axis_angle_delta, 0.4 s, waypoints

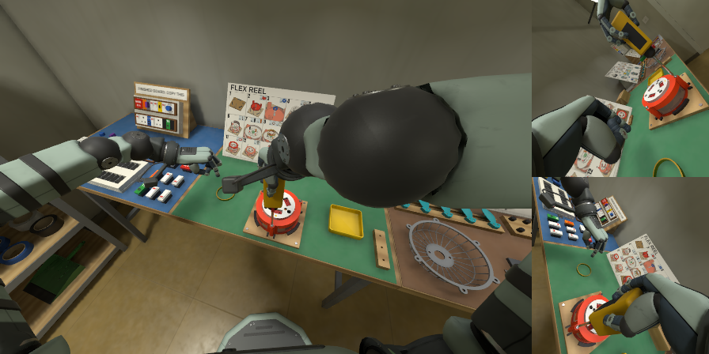R 373 -21 246, 2 6 -100, 99 15 3, 29, tips 12 19 104, 19 55 104, 2 65 105, -12 62 102. L 511 121 146, 7 -42 -91, -14 89 -42, 0, tips 17 -37 67, 15 -40 104, 5 -37 62, -9 -34 55. Base. Camera 134 -3 520, 69 -4 -72, -6 -100 0

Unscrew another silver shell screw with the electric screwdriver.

right position: 0.0 0.0 -1.3; rotation: -0.68 0.73 -0.01 0.1; gripper: 1.3; thumb: 0.4 4.5 -2.4; index: -0.2 -2.0 -0.9; middle: 0.3 -2.2 -0.8; ring: 0.3 -1.1 -0.3
left position: 0.0 0.0 0.0; thumb: 0.0 0.0 0.0; index: 0.0 -0.1 0.1; middle: 0.0 0.0 0.0; ring: 0.0 0.0 0.0
base: 0.0 0.0 0.0
